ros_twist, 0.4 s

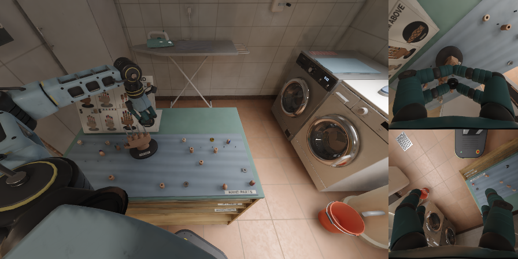R 334 -240 456, 0 0 -100, 0 100 0, 112, tips 19 -66 131, 19 66 131, -19 66 131, -19 -66 131. L 404 433 192, 0 0 -100, -16 -99 0, 0, tips 19 5 108, 19 -7 108, -19 -14 108, -19 13 108. Base. Head 29 49. Camera 122 38 631, 58 31 -75, 48 -88 0

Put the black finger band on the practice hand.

right_twist: {linear: {x: -0.001, y: 0.000, z: 0.000}, angular: {x: 0.00, y: 0.00, z: 0.00}}
right_gripper: {position: 0.112}
right_thumb: {thumb_x: 0.000, thumb_y: 0.000, thumb_z: 0.000}
right_index: {index_x: 0.000, index_y: 0.000, index_z: 0.000}
right_middle: {middle_x: 0.000, middle_y: 0.000, middle_z: 0.000}
right_ring: {ring_x: 0.000, ring_y: 0.000, ring_z: 0.000}
left_twist: {linear: {x: 0.000, y: -0.001, z: -0.003}, angular: {x: 0.00, y: 0.00, z: 0.00}}
left_gripper: {position: 0.000}
left_thumb: {thumb_x: 0.000, thumb_y: 0.000, thumb_z: 0.000}
left_index: {index_x: 0.000, index_y: 0.000, index_z: 0.000}
left_middle: {middle_x: 0.000, middle_y: 0.000, middle_z: 0.000}
left_ring: {ring_x: 0.000, ring_y: 0.000, ring_z: 0.000}
cmd_vel: {linear: {x: 0.000, y: 0.000}, angular: {z: 0.000}}
head: {pan: 0.00, tilt: 0.00}
